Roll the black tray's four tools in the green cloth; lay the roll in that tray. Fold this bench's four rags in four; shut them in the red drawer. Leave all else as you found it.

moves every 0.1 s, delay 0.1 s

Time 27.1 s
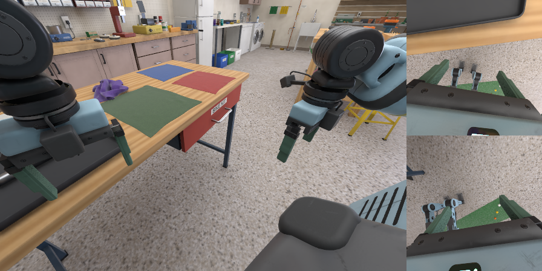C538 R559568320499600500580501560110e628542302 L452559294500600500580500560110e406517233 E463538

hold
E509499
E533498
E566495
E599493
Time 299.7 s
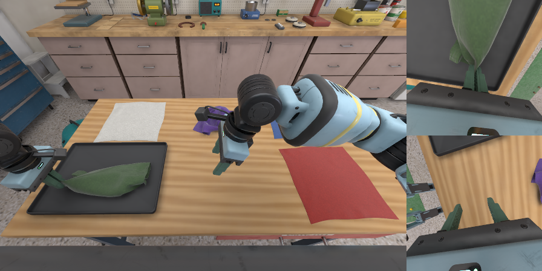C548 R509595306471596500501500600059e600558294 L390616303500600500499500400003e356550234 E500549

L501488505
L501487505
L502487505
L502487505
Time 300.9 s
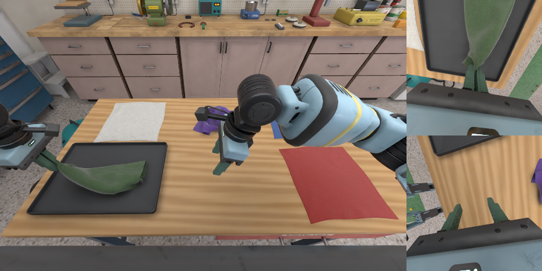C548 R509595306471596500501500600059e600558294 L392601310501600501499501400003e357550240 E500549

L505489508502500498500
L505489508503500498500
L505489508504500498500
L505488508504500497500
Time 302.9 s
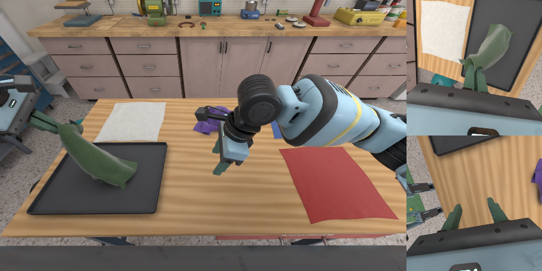C548 R509595306471596500501500600059e600558294 L404575323518593532502532405003e357547242 E500549

L505490503504500498500
L504491503504500498500
L503493502504500499500
L502494502
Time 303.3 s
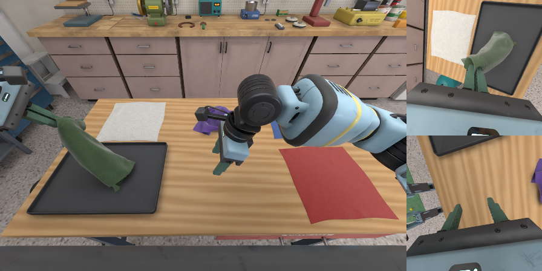C548 R509595306471596500501500600059e600558294 L406571324520591538503538408003e357546242 E500549

L501497501501500499500
hold
hold
hold
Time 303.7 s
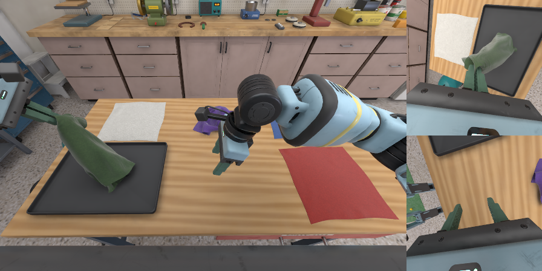C548 R509595306471596500501500600059e600558294 L406570325520590538503539408003e357546242 E500549

hold
hold
hold
hold
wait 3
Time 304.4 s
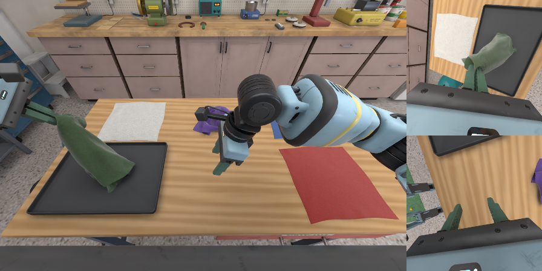C548 R509595306471596500501500600059e600558294 L406570325520590538503539408003e357546242 E500549

hold
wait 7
L500498500501499500500
L500496500502499500500
L500494500502500500500
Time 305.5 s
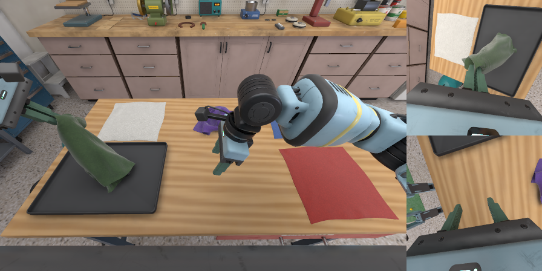C548 R509595306471596500501500600059e600558294 L406569325520590540503540408003e357546241 E500549

L499493501502500499500
L499492501503500499500
L499491501504500499500
L499490500504500499500
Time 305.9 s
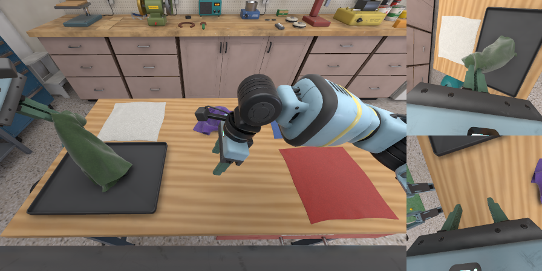C548 R509595306471596500501500600059e600558294 L406566325521587544504544410003e357545240 E500549

L499490500504500499500
L500490501504500499500
L500489501504500499500
L499489500504499499500
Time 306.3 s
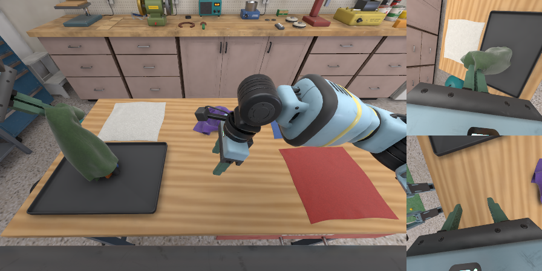C548 R509595306471596500501500600059e600558294 L406562325522585548504548413003e356544238 E500549

L499489500504499499500
L499490501504500499500
L500490501504500499500
L500491501504500499500
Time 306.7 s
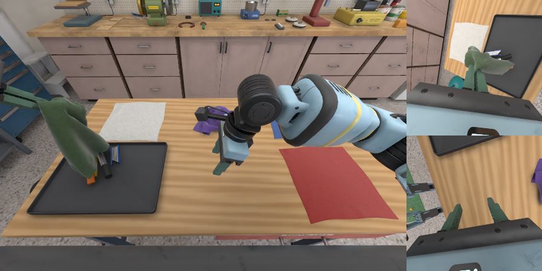C548 R509595306471596500501500600059e600558294 L406558326523582553506553416003e356543236 E500549

L499491501504500499500
L499491501503500499500
L499490501503500499500
L499490501504500499500
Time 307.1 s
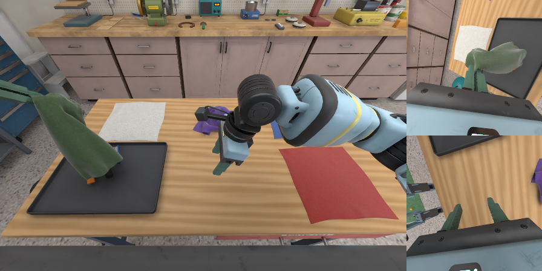C548 R509595306471596500501500600059e600558294 L405553326524578558506558419003e356543235 E500549

L499490501504499499500
L499489501504499498500
L499489501505500499500
L499489501505500499500
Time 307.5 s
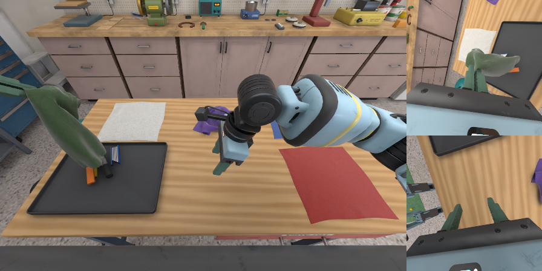C548 R509595306471596500501500600059e600558294 L405549326525574562508562422003e355542233 E500549

L499489501504500499500
L499489501504500499500
L499490501504500499500
L500490501504500499500
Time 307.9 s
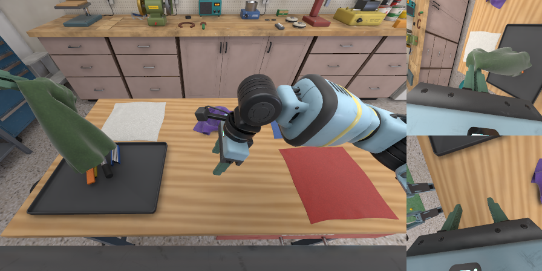C548 R509595306471596500501500600059e600558294 L404545327526570567509567426003e355541231 E500549

L500491501504500499500
L499492501503500499500
L499494501502500499500
L500495500502500499500
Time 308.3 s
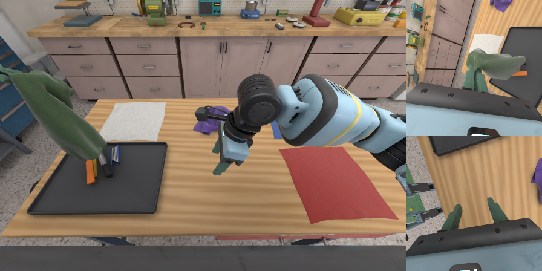C548 R509595306471596500501500600059e600558294 L404541327527567570510570429003e355541230 E500549

L500496500
hold
hold
hold
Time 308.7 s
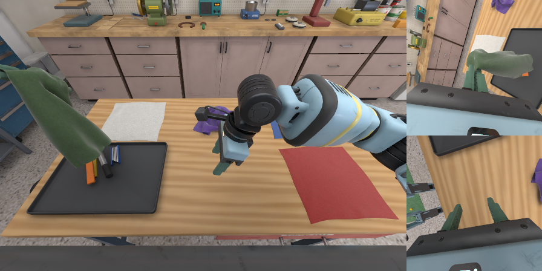C548 R509595306471596500501500600059e600558294 L404540327527566570510571430003e355541230 E500549

hold
hold
hold
hold
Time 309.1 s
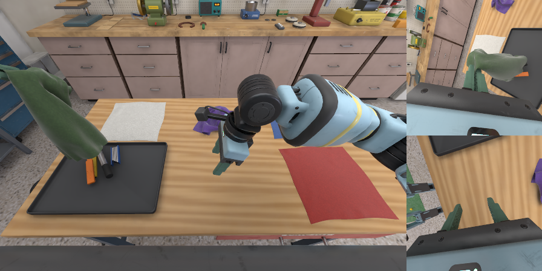C548 R509595306471596500501500600059e600558294 L404540327527566570510571430003e355541230 E500549

hold
hold
hold
hold
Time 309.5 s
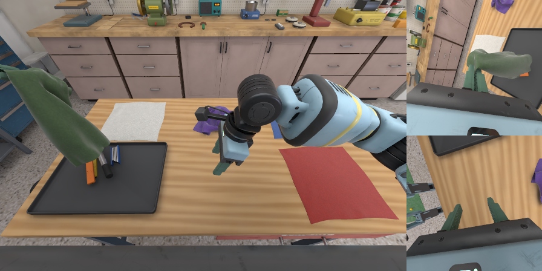C548 R509595306471596500501500600059e600558294 L404540327527566570510571430003e355541230 E500549

hold
hold
hold
hold
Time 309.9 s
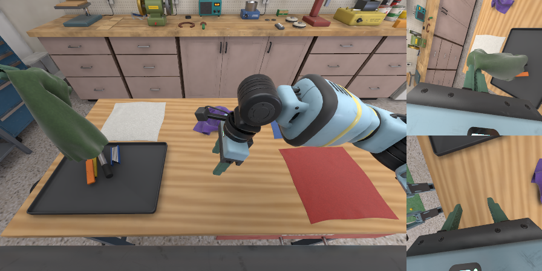C548 R509595306471596500501500600059e600558294 L404540327527566570510571430003e355541230 E500549

hold
hold
hold
hold
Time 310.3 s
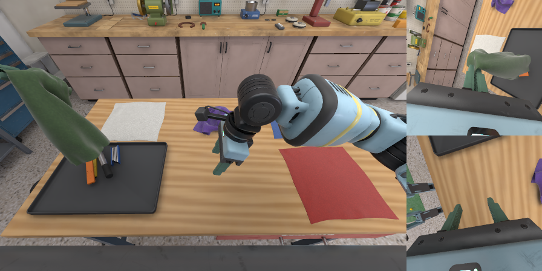C548 R509595306471596500501500600059e600558294 L404540327527566570510571430003e355541230 E500549

hold
hold
hold
hold
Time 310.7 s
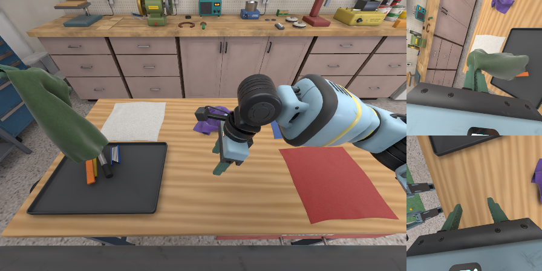C548 R509595306471596500501500600059e600558294 L404540327527566570510571430003e355541230 E500549

hold
hold
hold
hold
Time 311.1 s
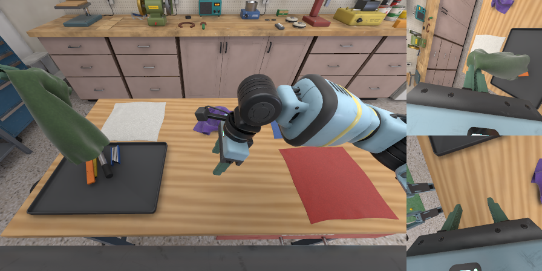C548 R509595306471596500501500600059e600558294 L404540327527566570510571430003e355541230 E500549

hold
hold
hold
hold
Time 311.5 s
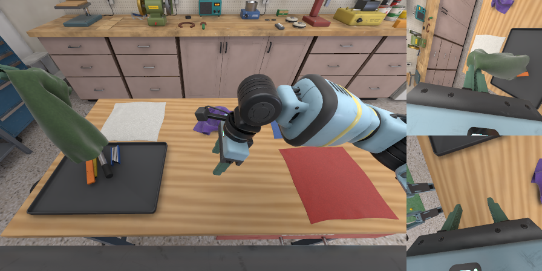C548 R509595306471596500501500600059e600558294 L404540327527566570510571430003e355541230 E500549

hold
hold
hold
hold
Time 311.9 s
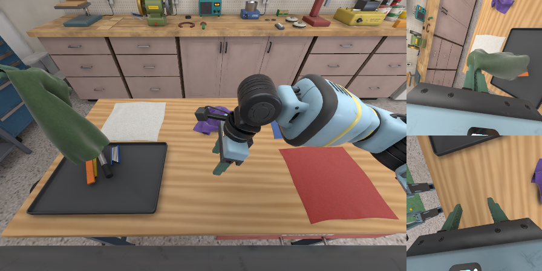C548 R509595306471596500501500600059e600558294 L404540327527566570510571430003e355541230 E500549

R501500500 L501500500
R505498500501500502500 L506499501
R509496501502500504500 L512499501501500499500
R514495502502500506500 L519498501501500498500
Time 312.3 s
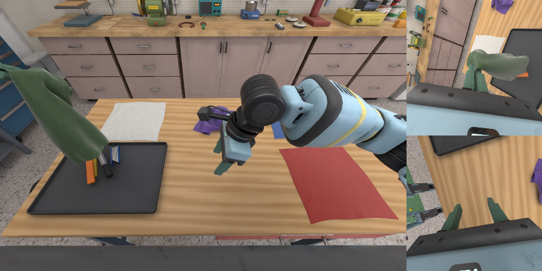C548 R511594307468595501501499600059e603558292 L407540327527566570511571430003e355541232 E500549

R517494501502500508500 L524497502
R519493501502500509500 L527497502500501498500e504501521
R521493502502500510500 L530498502500501498500e504499520
R522492502502500511500 L532498502500501497500e506502524
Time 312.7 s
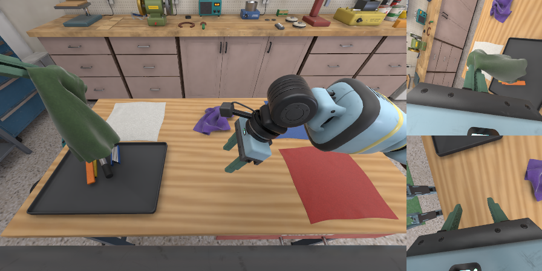C548 R520591307454589505502496600059e615560284 L420539328530564570512571430003e357542240 E500549

R522492502502500511500 L534498503501501497500e508503527
R520491502503500510500 L535498503501501497500
R519491503503501510500 L535497502500501498500
R517492502502501509500 L533498501500501498500
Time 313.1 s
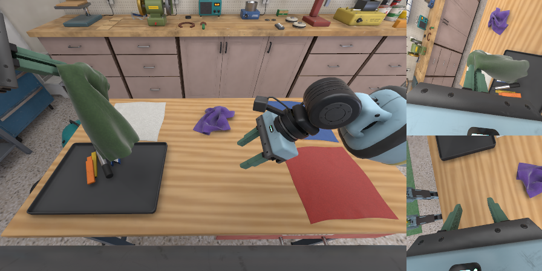C548 R528587308442581508503492600059e627561272 L433538329533563570514570430003e361543252 E500549

R515492502502500508500 L532499501500501498500
R512493503503500508500 L531500500500501498500
R510493503503501507500 L531500500500501498500
R508493503503501507500 L532500500500501498500
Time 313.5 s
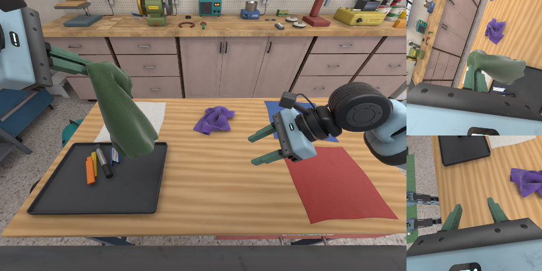C548 R533584310433573512506489599059e634560263 L448538330536562570515570430003e367544264 E500549

R508493503502500507500 L534500500499501498500
R508493503502500507500 L536500500499502498500
R508493503503501507500 L537500500499502498500e522495527
R508493503503501506500 L537501500498501498500
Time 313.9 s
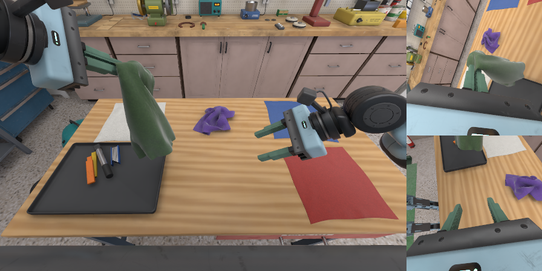C548 R536581311426566515507486599059e637560256 L462538329539562568515568428003e376542276 E500549

R508493503503501506500 L536501500498501498500
R507493504503501506500 L535501500498501498500
R506494504503501505500 L533502499498501498500
R505494504503500505500 L531500499498501498500
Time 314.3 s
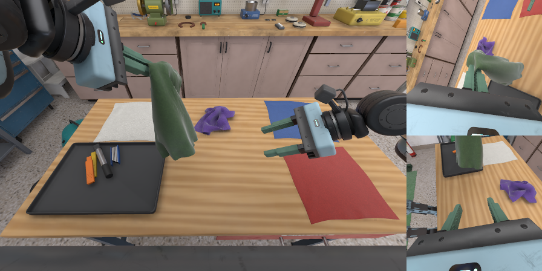C548 R539578312421559519510482598059e640559251 L477538329541564565516566426003e387541286 E500549

R505494503502500505500 L528500500498501498500
R504495502502501504500 L525501500498501499500
R503496502502501503500 L522501500499501499500
R502497501502500502500 L517501499499501499500
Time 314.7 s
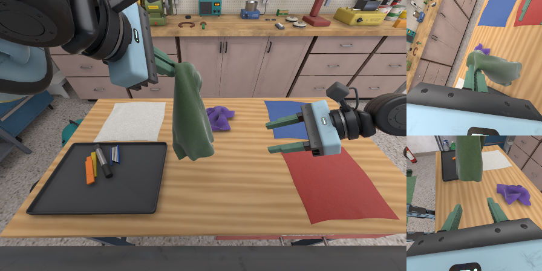C548 R541575313418553521512480597059e641558248 L488539329544565563516563424003e396540292 E500549

R501498501501500502500 L512501499
L506500500
hold
R500499500
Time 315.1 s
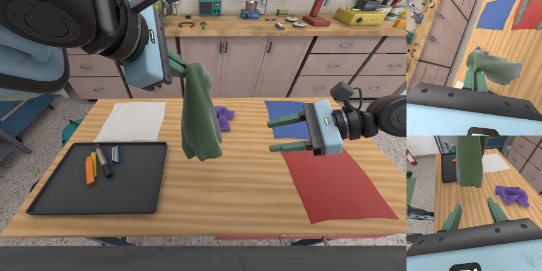C548 R542575314417552522512479597059e641558248 L492539329544565562516563424003e399539294 E500549

hold
hold
hold
hold
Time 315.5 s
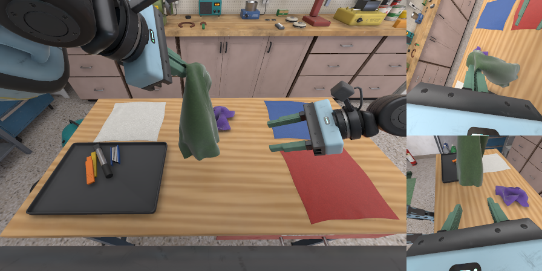C548 R542575314417552522512479597059e641558248 L492539329544565562516563424003e399539294 E500549

hold
hold
hold
hold
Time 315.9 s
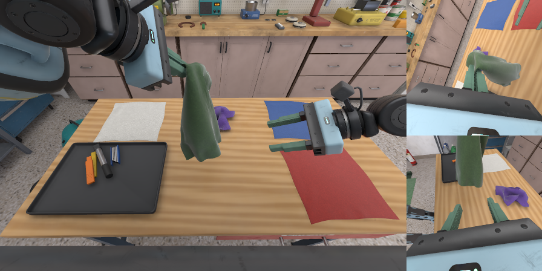C548 R542575314417552522512479597059e641558248 L491539329544565562516563424003e399539294 E500549

hold
hold
hold
hold
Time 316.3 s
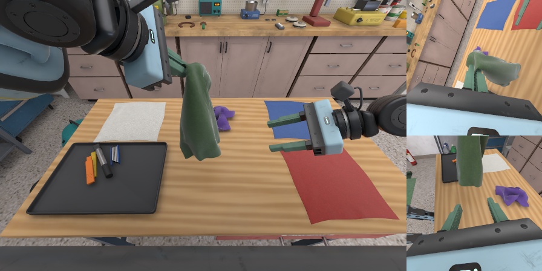C548 R542575314417552522512479597059e641558248 L491539329544565562516563424003e399539294 E500549

hold
hold
hold
hold
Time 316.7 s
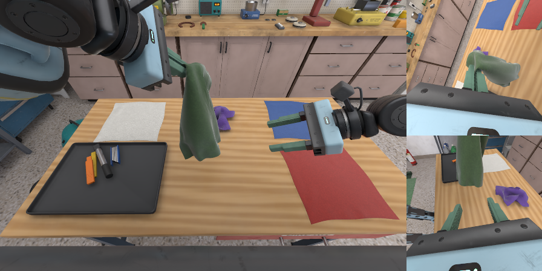C548 R542575314417552522512479597059e641558248 L491539329544565562516563424003e399539294 E500549

hold
hold
hold
hold
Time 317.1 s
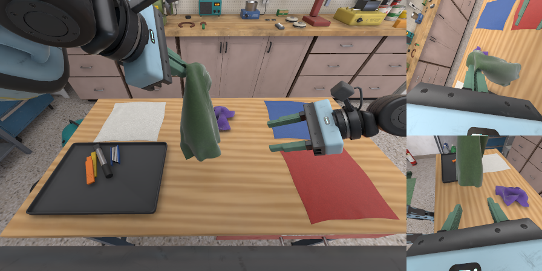C548 R542575314417552522512479597059e641558248 L491539329544565562516563424003e399539294 E500549

hold
hold
hold
hold
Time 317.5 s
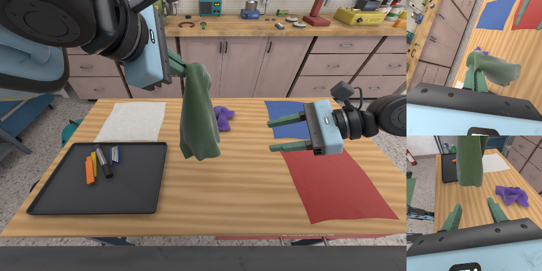C548 R542575314417552522512479597059e641558248 L491539329544565562516563424003e399539294 E500549

hold
hold
R498497504499499501500
R496493509499499503496
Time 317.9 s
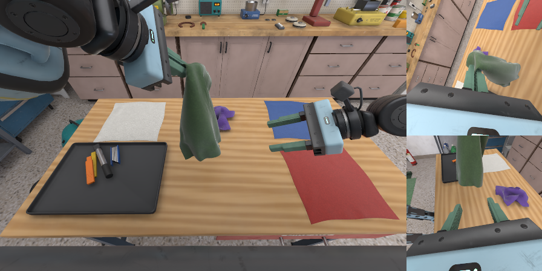C548 R541574315416551520512480597059e641558249 L491539329544565562516563424003e399539294 E500549

R494490514498498504500
R492488516498498504496e491504518
R490486518497498505500
R489486519497498506496
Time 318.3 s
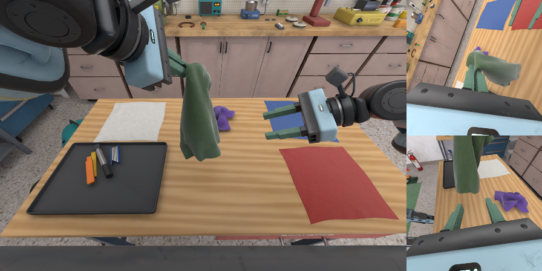C548 R538569321413547517510484598051e637561256 L492539329544565562516563424003e399540294 E500549

R488486520497497506500
R488484521497497506500
R487485520497498506500
R486487517497498505500
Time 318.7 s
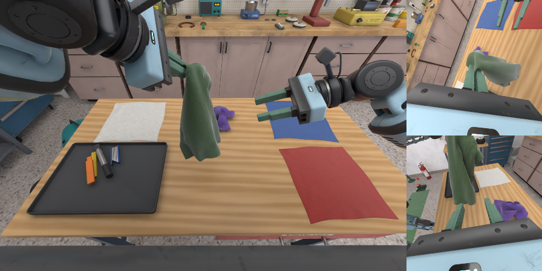C548 R532563331408539511507490599047e630564266 L491539329544565562516563424003e399540294 E500549

R485488515497498505500
R485490514497498504500
R483491513497498504500
R480491512497498504500e483499518
